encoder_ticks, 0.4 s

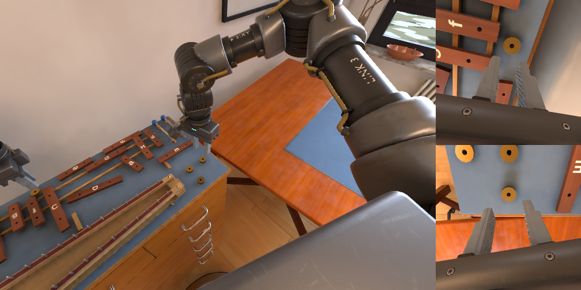R joints 107 16 -117 102 -66 11 -130, 516 -136 1036, 0 0 -100, 83 56 0, 36. L joints 100 36 -116 73 -73 13 58, 605 382 1012, 0 1 -100, 93 36 0, 22. Torso joints 830. Base. Camera 122 -30 1522, 60 -25 -76, -39 -92 0
3261,2232,721,3205,1301,2174,567,36,3183,2458,723,2874,1218,2200,2705,22,830,0,0,2048

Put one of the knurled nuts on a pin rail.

3262,2231,722,3205,1300,2175,568,36,3177,2469,737,2866,1207,2197,3260,31,830,0,0,2048
